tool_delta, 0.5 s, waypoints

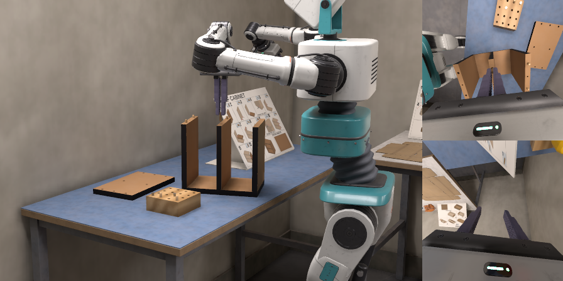R 315 278 2755, 54 71 45, -63 -1 78, 66. L 31 330 2014, 0 100 0, -97 0 22, 6. Base. Camera 605, 0 21 98, 100 0 0

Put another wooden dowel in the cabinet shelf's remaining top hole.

R500500500 L500499512500500500494 B500500500
